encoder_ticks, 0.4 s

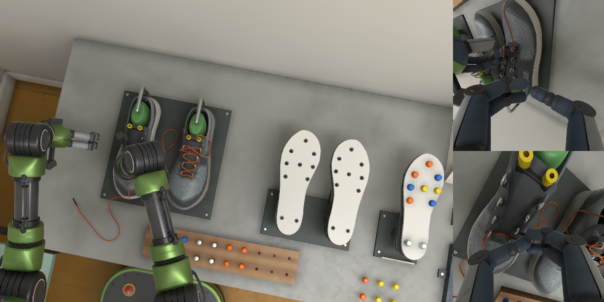R joints -25 28 68 29 -91 76, 606 61 87, 28 -6 -96, 57 -79 22, 0, tips 0 -5 130, 12 4 132, -12 3 131. L joints 6 19 89 -3 -93 -98, 624 198 143, 17 -58 -80, 18 81 -55, 3, tips 0 11 129, 12 -9 130, -12 -9 130. Torso joints 674. Base. Camera 489 -206 1452, 13 4 -99, 19 -98 -1
1760,2367,2816,2378,1011,2912,0,0,-5,130,12,4,132,-12,3,131,2112,2259,3065,2012,986,930,3,0,11,129,12,-9,130,-12,-9,130,674,0,0,2048

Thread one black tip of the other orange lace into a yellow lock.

1807,2345,2817,2522,1034,2815,0,0,-1,127,12,0,129,-12,-1,129,2111,2259,3066,2012,987,930,3,0,11,129,12,-9,130,-12,-9,130,674,0,0,2048
